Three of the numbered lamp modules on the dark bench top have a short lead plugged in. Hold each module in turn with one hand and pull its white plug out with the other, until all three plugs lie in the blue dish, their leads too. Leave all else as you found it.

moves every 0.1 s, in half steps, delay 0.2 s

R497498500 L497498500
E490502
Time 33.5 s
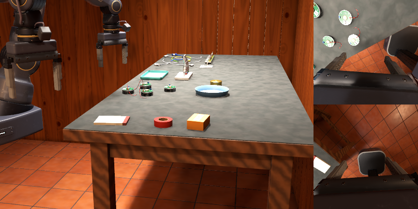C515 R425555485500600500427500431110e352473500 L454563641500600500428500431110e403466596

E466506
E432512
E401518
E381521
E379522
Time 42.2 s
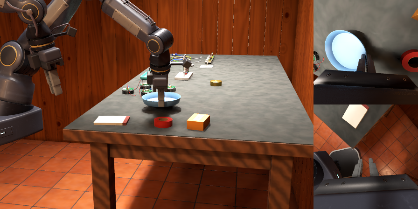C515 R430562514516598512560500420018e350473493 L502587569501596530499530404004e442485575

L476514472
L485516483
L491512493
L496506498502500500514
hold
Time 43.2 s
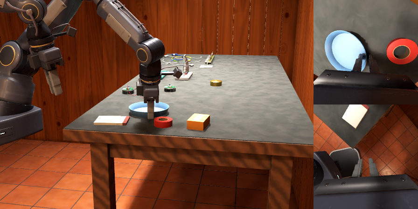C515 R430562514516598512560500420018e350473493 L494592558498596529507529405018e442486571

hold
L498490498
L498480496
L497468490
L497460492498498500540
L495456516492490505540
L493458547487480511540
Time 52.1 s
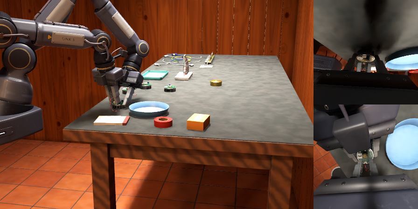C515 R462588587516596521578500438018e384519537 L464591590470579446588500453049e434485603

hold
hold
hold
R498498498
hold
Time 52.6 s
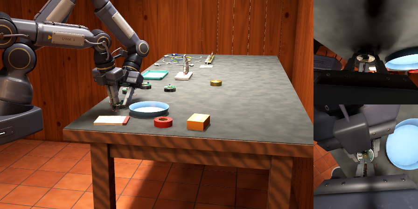C515 R462588587516596521578500438006e384519537 L464591590471579446588500453049e434485603

hold
R498494498 L496506500
R498490498 L496508500
R498488498 L496510500
R498486498
R498484498
R498482498
R498482500
R498482500
R498490500
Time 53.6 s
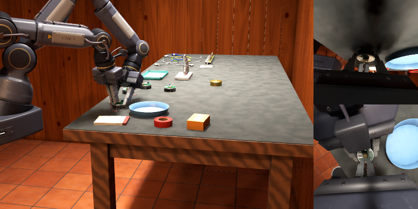C515 R462587587516596521578501438006e384519537 L464591589470578445588500453049e434485603

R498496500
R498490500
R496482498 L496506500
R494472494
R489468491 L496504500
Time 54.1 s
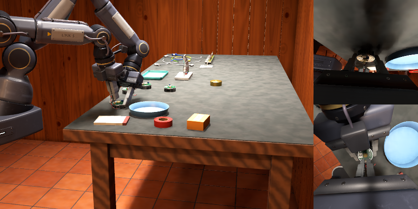C515 R462583587516596521578500438005e384518537 L464591589470578445588500453049e435485603

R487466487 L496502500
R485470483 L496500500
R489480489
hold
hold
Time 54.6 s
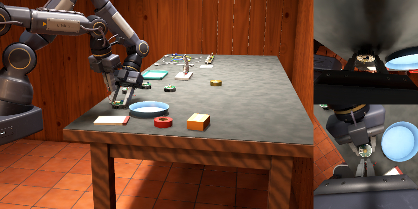C515 R459576584517596521578500438005e381510534 L464591589471578445588500453049e434485603

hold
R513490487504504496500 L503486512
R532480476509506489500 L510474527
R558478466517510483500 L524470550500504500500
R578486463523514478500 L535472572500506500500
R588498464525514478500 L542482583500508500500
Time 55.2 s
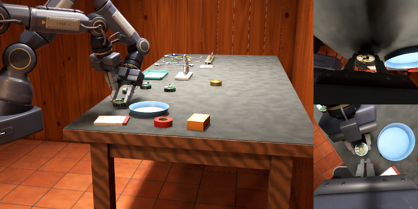C515 R463573581520595524577500436005e382508531 L465589592471579446588500453049e434484603

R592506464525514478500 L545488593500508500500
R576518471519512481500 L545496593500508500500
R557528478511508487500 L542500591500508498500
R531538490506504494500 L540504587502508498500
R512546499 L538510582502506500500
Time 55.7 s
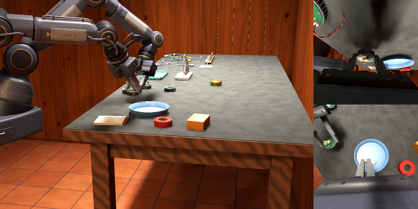C515 R485574572540583538568500427005e388517522 L476585615466579448585501447049e441494610

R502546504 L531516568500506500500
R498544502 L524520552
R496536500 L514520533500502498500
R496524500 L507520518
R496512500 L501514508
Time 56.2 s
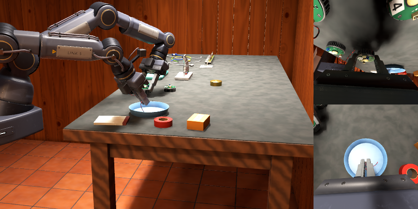C515 R490586571543581539567500426005e391527523 L486588634464579450581501442049e449514619

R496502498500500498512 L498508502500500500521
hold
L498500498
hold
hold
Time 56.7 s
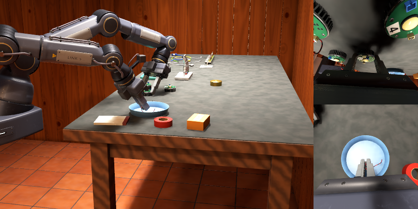C515 R490589571544581539567500426005e391528522 L487591637464579450581500441049e450519620

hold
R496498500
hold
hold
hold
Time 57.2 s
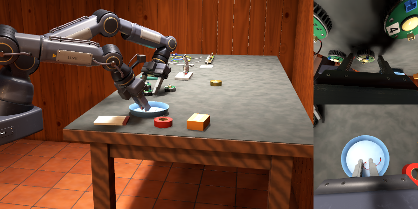C515 R490589571544581539567500426017e391528523 L488592637464579450581500441070e450519620

R494488496 L499476508
R487474493 L499454516500498500500
R481456485 L493446521500486500500
R475448482498500502500 L485452519500474500500
R465450486493496509500 L477458520500466500500
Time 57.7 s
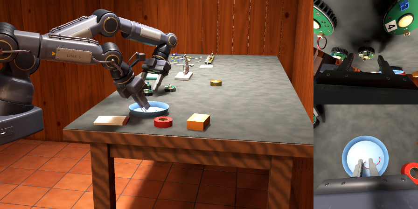C515 R489587570544581539567500426017e391525521 L488587639464579450581500442070e449519621

R454460495485490515500 L473466520500464498500
R442470502481488517500 L467472522500462498500
R434480505479486519500 L461476521500462500500
R430486509479486519500 L457482519500462500500
R436492508481488517500 L457488517500464500500
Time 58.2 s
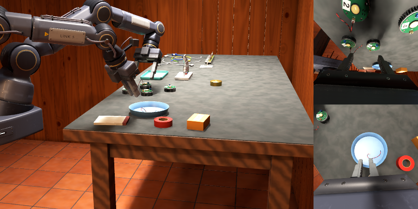C515 R480576568534588534571499429017e387513521 L483577644481579442595500469070e441508624

R447494510483490515500 L457496517500464500500
R456498507487492513500 L459502517500466500500
R464498506 L465506512500470500500
R472498504496498502500 L470510508500476500500
R484498503 L478516506500484500500
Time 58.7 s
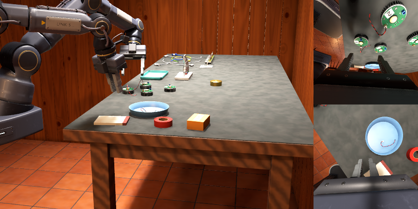C515 R465574571517596521578500438017e383508526 L472575649502579439600500503070e432497624

L488518505500492500500
L494510502
hold
L496498498
hold
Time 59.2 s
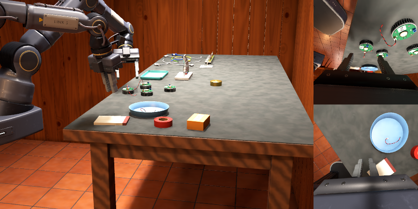C515 R462574571516597520579500438017e382506526 L468579651510579439599500516070e430495625

hold
hold
hold
hold
hold
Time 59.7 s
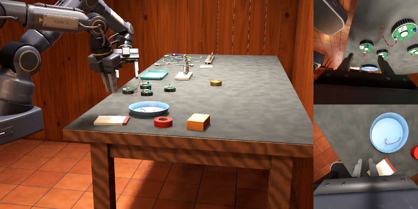C515 R462574571516597520579500438017e382506526 L467579651509579439599500516070e430495625

hold
L499516492
L501534486500498500500
L501544482
L501546480
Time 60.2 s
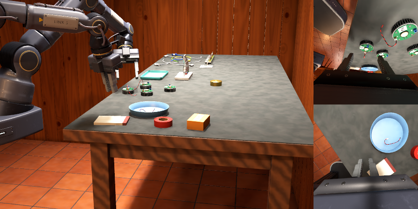C515 R461574571516597520579500438017e382506526 L467580650509579439599500516070e430495625

L501538482
L499524488
L500512494
hold
hold
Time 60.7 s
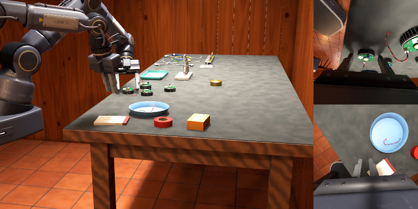C515 R462574571516597520579500438017e382506526 L468591646510579439599500516070e432498625

L496498500500500500460
L496498500500500500460
L498498500500500500460
hold
L498498500500500498460
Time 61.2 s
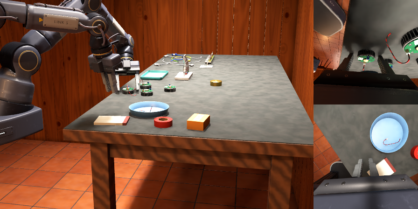C515 R462574571516597520579500438017e382506526 L468592646510579439599500516070e432498625

L498498500500500498490
L498498500500500500490
L498498500500500500490
hold
hold
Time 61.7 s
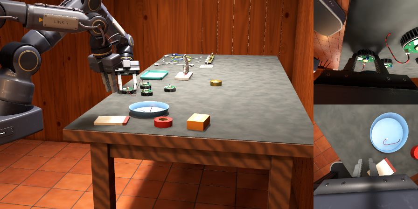C515 R462574571516597520579500438017e382506526 L468591646510579439599500516049e432498626

hold
L498498498
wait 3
L497484486500502500500
L496472466500506500500
L494468438502518500500
L492474414500530500500
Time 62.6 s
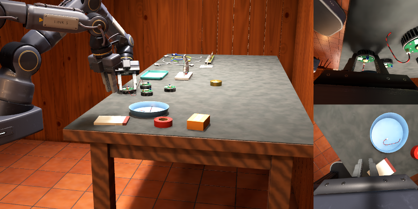C515 R462574571516597520579500438017e382506526 L468591645510579439599500516049e432497625

L491480398500536500500
L489486395500538500500
L489492393500540500500
L489498393498540500500
L491504396498538500500
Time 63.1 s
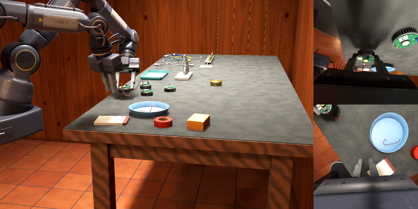C515 R462574571516597520579500438017e382506526 L466585622494579439600500490049e430486613

R496498502 L491508402500534500500e503492480
R493500521 L490512416500530500500
R489504543 L492516438500522500500
R490514557 L495520458500512500500
R492520557502500500500 L496520474
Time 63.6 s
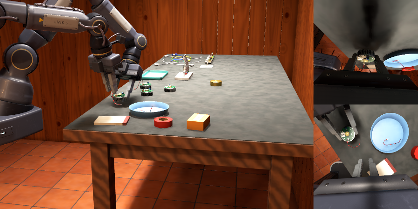C515 R461574573516597520579500438017e382506527 L464587596474579445591500458049e430483606

R499520542 L497514490
R504514526 L498508498
R503508512 L498506500
R498500504 L498506500
hold
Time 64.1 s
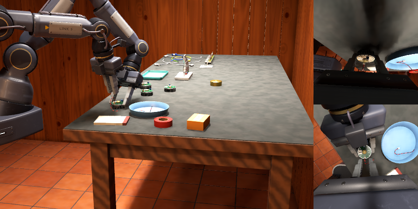C515 R461579585516597521579500438017e383514536 L463591589471579446588500453049e433484605

hold
R498500500
hold
R498502500
R500512504
R500526506
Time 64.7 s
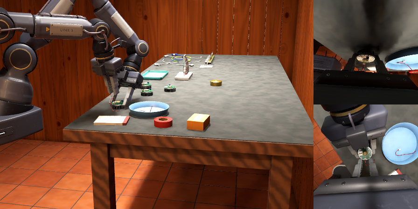C515 R461579586516597521579500438017e383515536 L463591589471579446588500453049e433485605

R498532506
R498528502
R498524500498500498500
R498518498
R498508500
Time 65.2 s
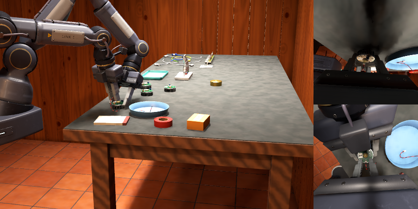C515 R462586587516597521579500438017e384518537 L463591589471579446588500453049e433485605

hold
hold
R498498498500500500483
hold
hold
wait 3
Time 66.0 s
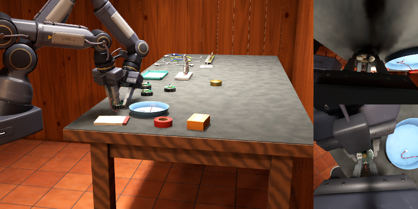C515 R462588587516597520579499438016e384519537 L464591589471579446588500453049e433485605

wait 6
R500494498 L496508500
R500490498 L496510500
R500488498
R500486498 L496512500
R500484498
